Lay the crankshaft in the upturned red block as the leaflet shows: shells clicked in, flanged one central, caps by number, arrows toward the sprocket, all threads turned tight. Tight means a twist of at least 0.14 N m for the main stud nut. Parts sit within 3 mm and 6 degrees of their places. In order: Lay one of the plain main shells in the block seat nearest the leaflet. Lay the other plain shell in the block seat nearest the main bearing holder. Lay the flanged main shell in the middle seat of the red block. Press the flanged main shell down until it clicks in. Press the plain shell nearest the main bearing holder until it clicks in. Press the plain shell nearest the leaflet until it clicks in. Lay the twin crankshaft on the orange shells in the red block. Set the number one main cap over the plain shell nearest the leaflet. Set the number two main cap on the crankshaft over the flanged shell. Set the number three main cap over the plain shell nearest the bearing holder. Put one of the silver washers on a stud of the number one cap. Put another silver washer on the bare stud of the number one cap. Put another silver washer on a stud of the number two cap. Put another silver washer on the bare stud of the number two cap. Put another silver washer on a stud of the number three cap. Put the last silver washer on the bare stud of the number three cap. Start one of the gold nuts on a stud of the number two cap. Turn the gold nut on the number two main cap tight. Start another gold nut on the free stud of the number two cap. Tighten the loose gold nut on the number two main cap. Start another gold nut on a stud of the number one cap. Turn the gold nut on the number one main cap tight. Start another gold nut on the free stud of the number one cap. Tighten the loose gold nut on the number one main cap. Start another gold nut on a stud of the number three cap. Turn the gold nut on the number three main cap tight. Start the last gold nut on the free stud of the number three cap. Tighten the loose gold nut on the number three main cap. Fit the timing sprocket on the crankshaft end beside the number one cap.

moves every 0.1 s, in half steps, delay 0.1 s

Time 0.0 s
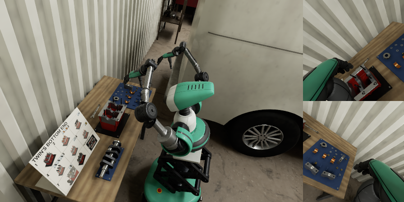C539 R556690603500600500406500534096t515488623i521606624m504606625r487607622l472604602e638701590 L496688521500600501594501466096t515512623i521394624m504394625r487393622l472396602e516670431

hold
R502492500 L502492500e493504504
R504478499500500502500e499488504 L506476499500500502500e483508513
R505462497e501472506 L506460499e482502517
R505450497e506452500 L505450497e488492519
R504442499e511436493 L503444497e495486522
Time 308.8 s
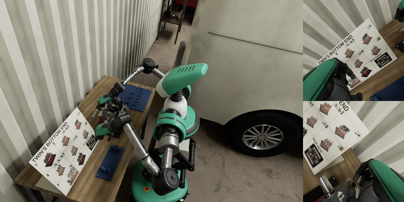C539 R448732492500600501402500480008t518531606i518563608m506544572r490541562l479540557e518677569 L464707413500600500597500476022t515479624i515428625m506457574r490460566l479461560e542692349

R497498499497408499500m500500501r500500502
R497498499497408499500r500500502l500500501
R497502499497406499500e478568482
R498502496499404498500e467578458
R501506497499398498500r500499501
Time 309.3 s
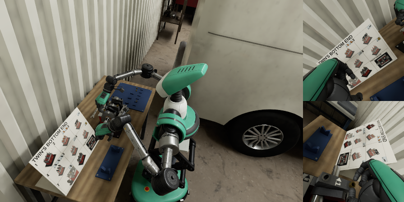C539 R448732492499600501462500407008t518531607i518563608m506543574r490541565l478539560e517690572 L464707413499600500597500476022t515479624i515428625m506457574r490460566l479461560e542692349

R501510497499390498500
R501506497500414500500
R503502496500460500500
R502500499500490500500
hold
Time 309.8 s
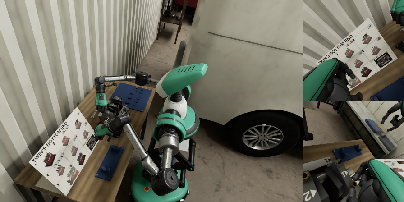C539 R448733491499600499529500404008t518531607i518563608m506543574r490540566l478539560e508698556 L463708412500600500597500476022t515479624i515428625m506457574r490460566l479461560e542692350

Ri500499500
R500500500502502499500t500505500i500495500
R502500499502504499500
R502500499500506500500i501494500
R502500499499510498500t500498500i501494500
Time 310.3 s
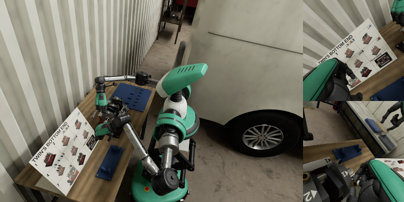C539 R448733492499600500528500404003t517534607i518560609m506543574r490540566l478539560e508698556 L464708413500600500597500476022t515479624i515428625m506457574r490460566l479461560e542692350

R502500499499512498500t501502498i501496498
R501500502500510500500t502509494i502491493m500500497r500500498l501500498
R499500503501536502500t502516491i503487490r500500497e514494535
R500500504501580502500t502516491i503486490m500500497l501500497
R502498504500602500500t502516492i503486492m500500497r500500497l501500497
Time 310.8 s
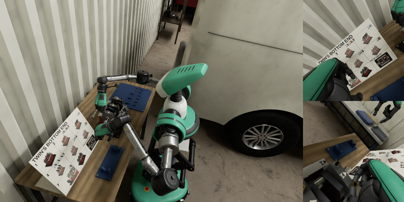C539 R448734492500600501503501400000t518534605i519556607m506543571r490540564l479539558e510698560 L463708412500600500597500476022t515479624i515428625m506457574r490460566l479461560e542692349

R502496504498602501500m500500497r500500497e538470562
R502496504498598501500m500500497l501500498
R502498504498596501500m500500497r500500497l500500498
R503498501501596502500e504474503
R503498501501598502500i503485491m500500497r500501497l500500498
